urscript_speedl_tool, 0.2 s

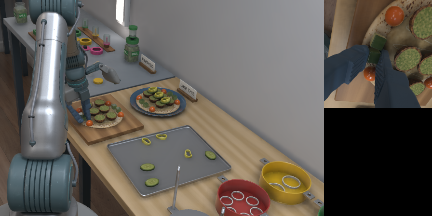R -194 829 1268, 17 98 12, 78 -21 59, 15. Base. Camera 868, 5 52 85, 100 -9 0

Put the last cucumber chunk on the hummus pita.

speedl(in_tool([0.000, 0.002, 0.001, 0.00, 0.00, 0.00]), a=5)
rq_move(173)
set_base([0.000, 0.000, 0.00])
